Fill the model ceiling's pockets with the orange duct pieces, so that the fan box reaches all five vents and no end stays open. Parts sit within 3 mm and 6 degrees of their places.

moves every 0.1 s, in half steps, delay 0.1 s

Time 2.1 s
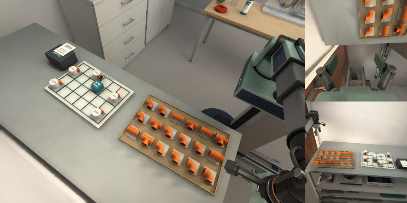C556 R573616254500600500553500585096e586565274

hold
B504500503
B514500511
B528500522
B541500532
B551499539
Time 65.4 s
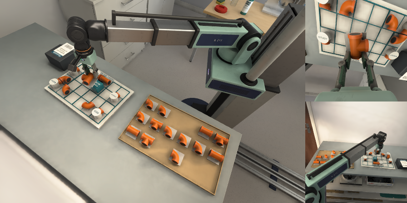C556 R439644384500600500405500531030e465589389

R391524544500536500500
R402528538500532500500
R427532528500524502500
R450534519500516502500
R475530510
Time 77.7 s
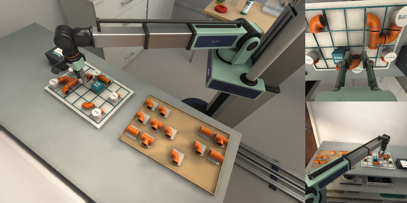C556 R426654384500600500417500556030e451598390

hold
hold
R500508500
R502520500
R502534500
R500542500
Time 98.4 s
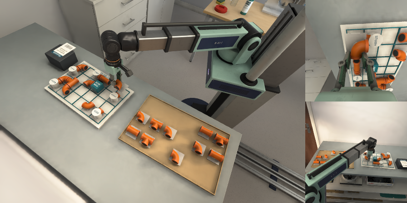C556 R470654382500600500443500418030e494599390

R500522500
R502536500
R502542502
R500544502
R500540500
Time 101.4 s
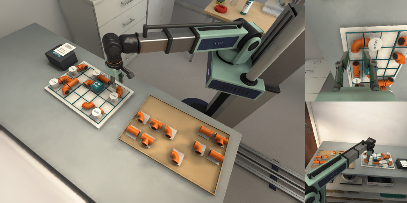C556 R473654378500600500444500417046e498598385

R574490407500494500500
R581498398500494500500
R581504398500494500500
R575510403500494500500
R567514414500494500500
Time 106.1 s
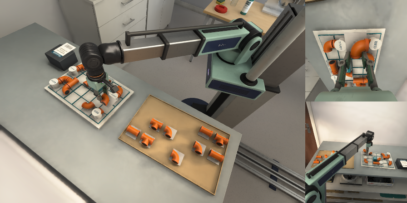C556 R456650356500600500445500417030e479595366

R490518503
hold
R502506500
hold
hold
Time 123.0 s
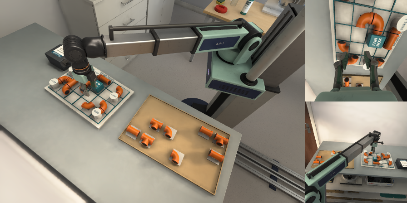C556 R444649362500600500536500593046e468594370

R602488421500456500500
R602490421500456500500
R602492421500458498500
R602494421500456498500
R602498421498456498500
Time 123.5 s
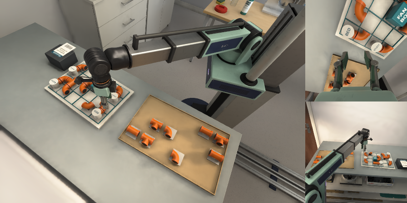C556 R470646342500600501499499600046e494591352

R602498421498456500500
R604500421500458500500
R602502419500456500500
R602504421500456498500
R602504421500456498500
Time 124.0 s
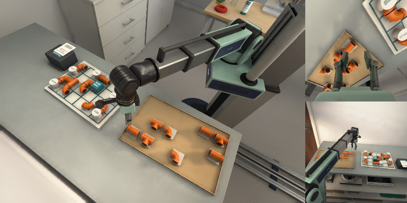C556 R494646324499600501465499594046e515592338

R604506421500458498500
R604508421500458500500
R602510421498456500500
R600514421498456498500
R600518421500456498500
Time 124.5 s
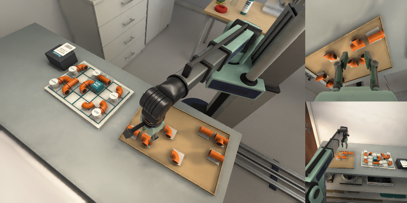C556 R517647306499600500436499576046e536593323

R600522423500458498500
R593526428500462500500
R582532438500466500500
R562536453500474500500
R542538468498482498500
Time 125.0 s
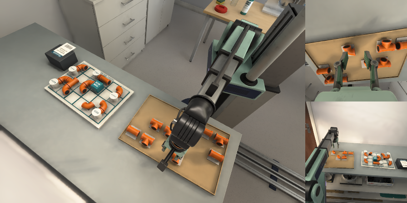C556 R538653290499600501415499553046e553599310

R520532485
R507522495
R502512498
R500506500500500500500
R500502500
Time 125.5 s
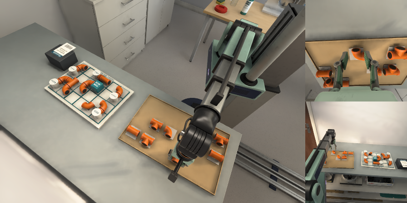C556 R542659287500600500413500549046e555603308

hold
hold
R500508500
R500518500
R500528500
R500534500
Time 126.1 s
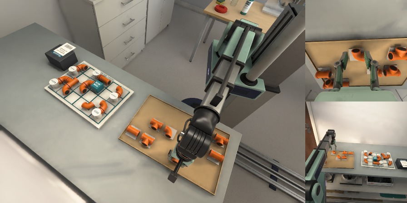C556 R542660287500600500413500549046e555604308

R500534500500498500500
R500532498
R500524500
R500516500
R500508500
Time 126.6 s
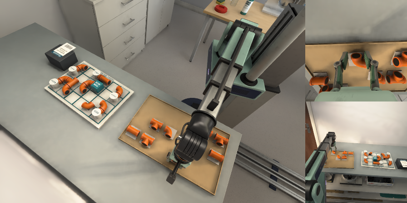C556 R542668287500600500412500548046e555611308

hold
R500502500
R500502500500500500472
hold
hold
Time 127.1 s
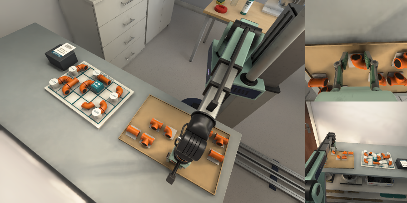C556 R542669287500600500412500548042e555611308

hold
hold
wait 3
R500488500
R500474500
R500450500
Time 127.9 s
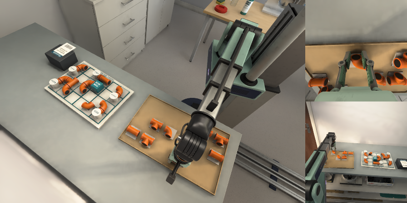C556 R542667287500600500412500548030e555610308

R498436502
R485430510
R467434523500502500500
R441440541
R421448555
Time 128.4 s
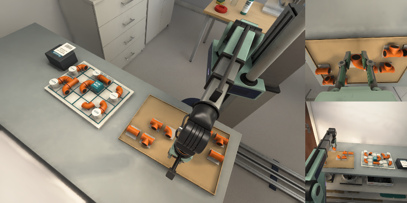C556 R537652290500600500412500548030e550597311

R404458566500502500500
R397466569
R395474571502504500500
R393478574
R393482574
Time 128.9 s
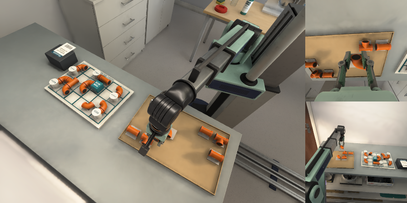C556 R516645304501600500413501550030e534591322

R393486575500502502500
R393490574500504502500
R393492574
R391494574
R391496576500502500500
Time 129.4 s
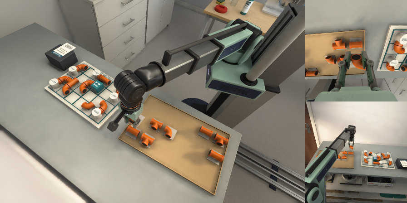C556 R489642323500600500414500552030e509588338

R391498576500504500500
R391500574
R393502574
R393504574502502502500
R393508575
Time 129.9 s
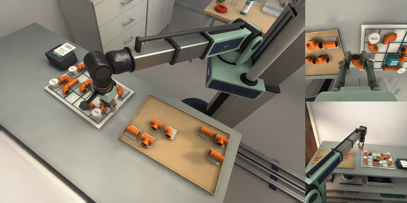C556 R467642338501600500415501553030e490588349

R391510574500504502500
R391514574
R395518573500504500500
R403524568
R412530561
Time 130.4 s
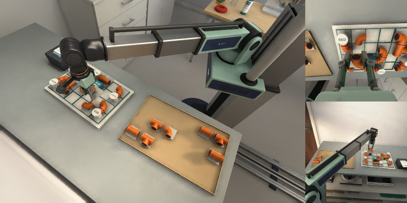C556 R442645355500600500417501555030e468590363

R434536546
R456538530
R478532515500502502500
R491522505
R498512500
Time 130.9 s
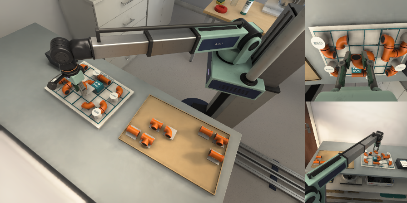C556 R430653363500600500417500556030e454597371

R500504500
hold
hold
R500508500
R500520502
R500534502
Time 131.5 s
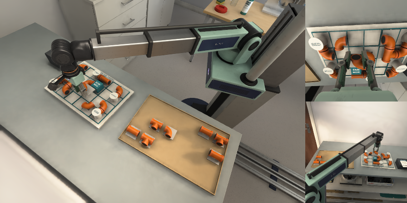C556 R430655363500600500417500556030e454599371

R500542500
R502544500
R502540500
R500532500
R500524500
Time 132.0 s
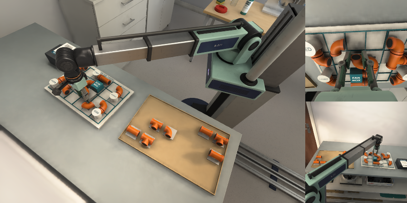C556 R431664363500600500417500556030e454607372

R500518500
R500510500
R500506500
R500502500
hold
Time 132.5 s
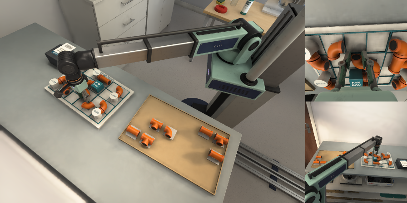C556 R431667363500600500417500556030e454610372

hold
R500500500500498500510
R500500500500498500509
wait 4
R500488500
R500474500
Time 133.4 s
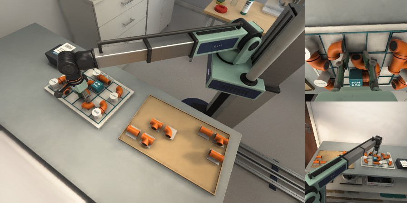C556 R431667363500600500417500556039e454609372

R500454500
R502442500
R511442494
R525450488500500500507
R551460477
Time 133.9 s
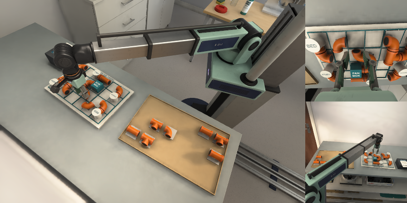C556 R432656363500600500417500556039e456599371

R574468467500498500500
R597474458
R610480452500496500500
R618486449
R620488449500496500500
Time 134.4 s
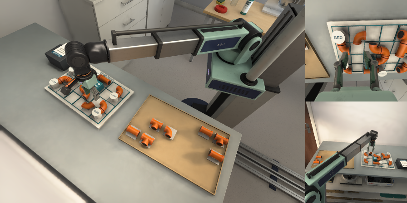C556 R451649354500600500416500554046e477594363

R620492449
R620496447500496498500
R620500447500496498500
R620502447500496498500
R620506449
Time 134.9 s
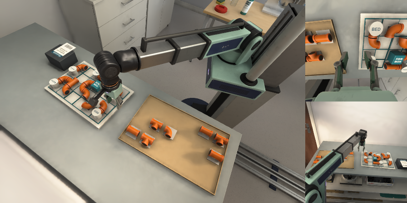C556 R476648344500600500415500552046e497593356

R620508449500496500500
R620514449
R618516449500496498500
R610522452
R597528458500496498500
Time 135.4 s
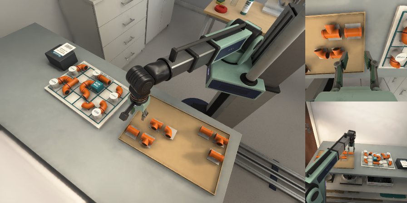C556 R503650332499600501413499550046e523596347

R574534467
R551536477
R527530488
R510522497
R502512500
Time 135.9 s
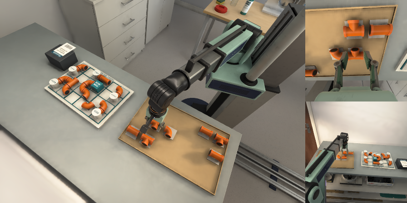C556 R519658325500600501412500548046e537602342

hold
hold
hold
R500508500
R502518500
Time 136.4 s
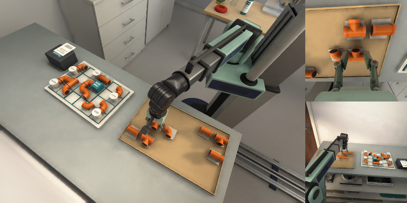C556 R519659325500600500412500548046e537603342

R502530500
R502536500
R500534500
R500530500
R500524500
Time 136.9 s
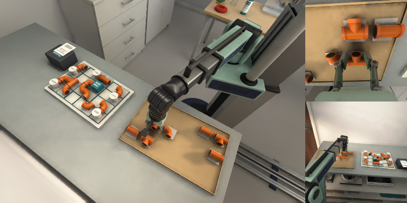C556 R519666325500600500412500548046e537608342

R500516500
R500510498
hold
hold
R500500500498500500472
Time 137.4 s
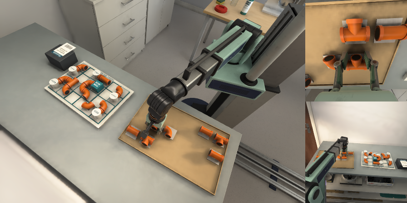C556 R519669325500600500412500548046e537611342

hold
hold
hold
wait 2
R500490500
R500476500
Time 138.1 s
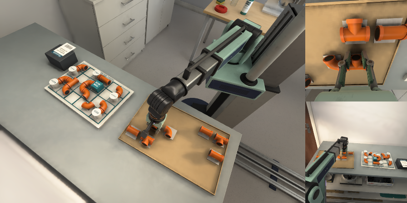C556 R519669325500600500412500548030e537611342

R500454500
R498440502
R491434509
R480438519
R459444538502502500500
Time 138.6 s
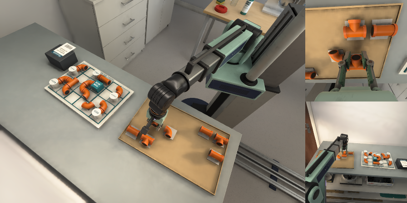C556 R519659325500600499412500548030e537603343

R439450557
R421460572500504500500
R414468579500504500500
R411478583
R409484583502504502500
